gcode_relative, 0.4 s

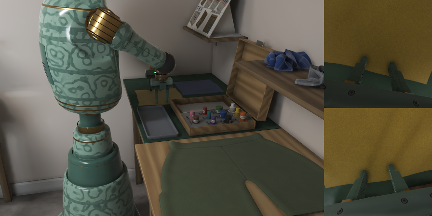R 397 89 14, 0 1 -100, 98 -20 0, 44. L 438 288 14, 0 -1 -100, -98 20 0, 46. Base. Camera -202 -1396 630, 35 86 -38, 93 -38 -1

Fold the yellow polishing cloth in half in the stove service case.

T1 G91 G1 X-0.2 Y-0.1 Z-2.4 A0.0 B0.1 C0.0 S40.2
T2 G91 G1 X0.0 Y0.0 Z0.0 A0.1 B-0.1 C-0.1 S40.1
